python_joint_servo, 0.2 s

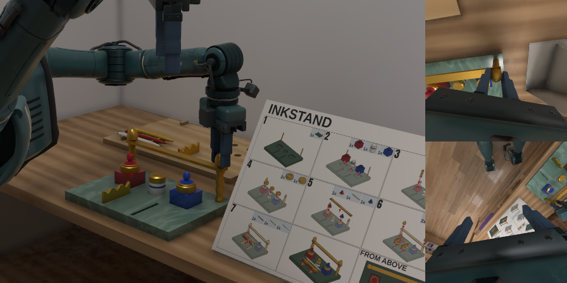R joints 147 33 -105 102 -40 99 -114, 332 -118 401, 0 0 -100, 0 100 0, 110. L joints 74 44 -68 97 -101 102 71, 484 214 116, 1 0 -100, 34 -94 0, 24. Torso joints 369. Base. Camera 213 -1132 613, 17 93 -32, 98 -17 3
right.servo_j([2.570, 0.574, -1.836, 1.775, -0.706, 1.721, -1.989])
right.gripper.move(0.110)
left.servo_j([1.294, 0.761, -1.193, 1.701, -1.754, 1.772, 1.232])
left.gripper.move(0.024)
torso.move(0.369)
base.move(0.000, 0.000, 0.000)

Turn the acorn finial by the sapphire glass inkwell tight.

left.servo_j([1.310, 0.764, -1.219, 1.698, -1.742, 1.763, 0.728])
left.gripper.move(0.020)
